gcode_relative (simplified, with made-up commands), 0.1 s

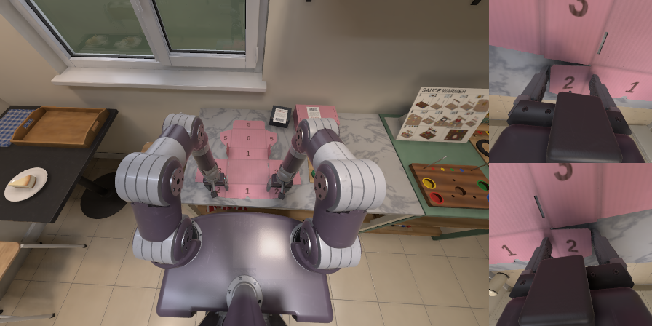R 350 -154 16, -1 7 -100, 0 -100 -7, 80. L 348 145 16, -1 -7 -100, 1 -100 7, 80. Base. Camera 10 2 857, 50 1 -86, 3 -100 0

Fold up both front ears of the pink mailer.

T1 G91 G1 X-0.1 Y2.7 Z4.5 A2.3 B-0.1 C0.0 S79.7
T2 G91 G1 X-0.1 Y-2.8 Z4.8 A-2.3 B0.0 C0.0 S80.1
